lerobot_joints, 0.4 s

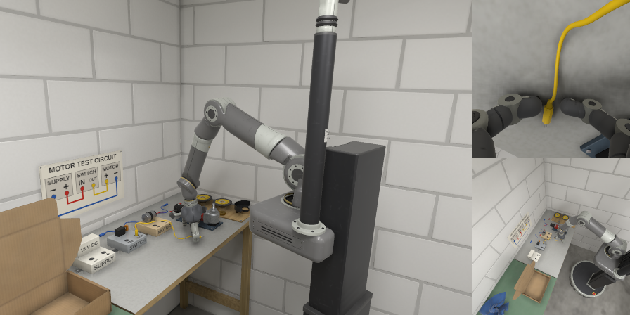R joints -11 59 -7 95 -9 32 29, 616 22 864, -1 -12 -99, 88 -48 5, 22, tips 0 -24 157, 30 125 157, 0 21 160, -30 122 159. Torso joints 919. Base. Camera -461 848 1561, 69 -69 -22, -71 -71 3
{"j1.pos": -11.1, "j2.pos": 58.8, "j3.pos": -7.1, "j4.pos": 95.1, "j5.pos": -9.4, "j6.pos": 31.9, "j7.pos": 29.1, "grip.pos": 14, "thumb_x.pos": 0.0, "thumb_y.pos": -23.7, "thumb_z.pos": 157.3, "index_x.pos": 30.3, "index_y.pos": 124.6, "index_z.pos": 157.1, "middle_x.pos": 0.0, "middle_y.pos": 21.4, "middle_z.pos": 159.9, "ring_x.pos": -30.3, "ring_y.pos": 122.1, "ring_z.pos": 159.3, "t1.pos": 919.4, "forward.pos": 0.0, "left.pos": 0.0, "turn_left.pos": 0.0}

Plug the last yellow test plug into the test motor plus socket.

{"j1.pos": -11.0, "j2.pos": 59.0, "j3.pos": -7.1, "j4.pos": 95.1, "j5.pos": -9.3, "j6.pos": 31.6, "j7.pos": 29.1, "grip.pos": 11, "thumb_x.pos": 0.0, "thumb_y.pos": -18.6, "thumb_z.pos": 158.0, "index_x.pos": 30.3, "index_y.pos": 124.8, "index_z.pos": 157.1, "middle_x.pos": 0.0, "middle_y.pos": 16.4, "middle_z.pos": 159.9, "ring_x.pos": -30.3, "ring_y.pos": 124.9, "ring_z.pos": 156.5, "t1.pos": 919.4, "forward.pos": 0.0, "left.pos": 0.0, "turn_left.pos": 0.0}
